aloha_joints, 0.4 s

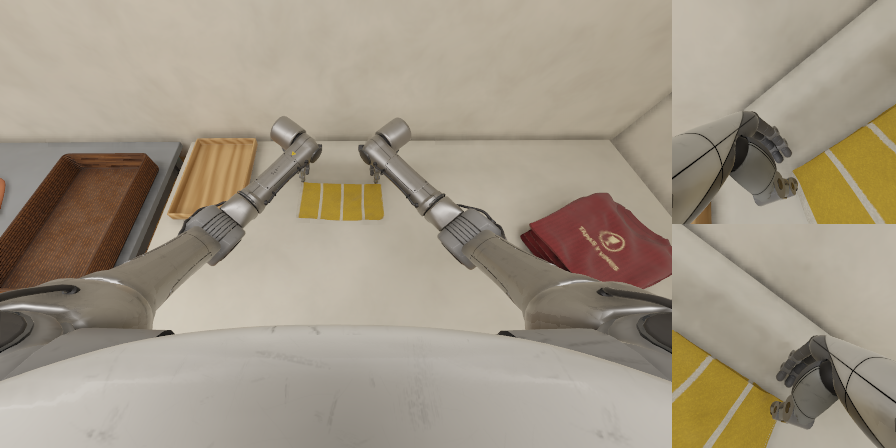R joints 39 15 -35 69 21 -76 39, 716 -144 53, -27 1 -96, 96 -2 -27, 30, tips 15 27 134, 25 74 135, 6 73 135, -11 74 131. L joints 41 12 -34 66 19 -75 36, 721 119 53, -27 1 -96, -96 2 27, 30, tips 15 -27 134, 25 -73 135, 7 -74 136, -11 -74 132. Torso joints 859. Base. Head 0 60. Camera 124 0 740, 49 0 -87, 0 -100 0
[0.711, 0.203, -0.594, 1.149, 0.340, -1.311, 0.632, 0.29, 0.015, -0.027, 0.134, 0.025, -0.073, 0.135, 0.007, -0.074, 0.136, -0.011, -0.074, 0.132, 0.684, 0.260, -0.606, 1.207, 0.365, -1.322, 0.678, 0.29, 0.015, 0.027, 0.134, 0.025, 0.074, 0.135, 0.006, 0.073, 0.135, -0.011, 0.074, 0.131, 0.859, 0.000, 0.000, 0.000, 0.001, 1.052]

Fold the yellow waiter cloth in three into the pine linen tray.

[0.592, 0.241, -0.597, 1.400, 0.220, -1.343, 0.693, 0.29, 0.015, -0.027, 0.134, 0.025, -0.074, 0.136, 0.007, -0.074, 0.136, -0.011, -0.074, 0.132, 0.577, 0.310, -0.628, 1.447, 0.249, -1.346, 0.761, 0.29, 0.014, 0.028, 0.134, 0.025, 0.074, 0.135, 0.006, 0.073, 0.135, -0.011, 0.074, 0.131, 0.859, 0.000, 0.000, 0.000, 0.000, 1.052]
